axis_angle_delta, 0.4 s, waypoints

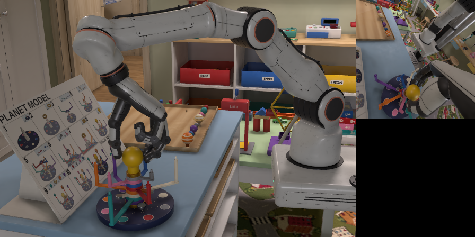R 540 358 160, 20 12 -97, -84 -49 -23, 51, tips 21 30 177, 34 102 178, 9 102 178, -14 57 94, -30 56 84. Base. Camera 268 1311 590, 16 -93 -33, -99 -16 -2

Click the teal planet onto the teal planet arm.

position: -0.2 -2.6 4.3; gripper: 2.0; thumb: 0.2 2.4 -0.5; index: -0.1 -1.1 -0.2; middle: 0.0 -1.1 -0.3; ring: 0.0 0.0 -0.3; little: 0.1 0.1 -0.3
base: 0.0 0.0 0.0
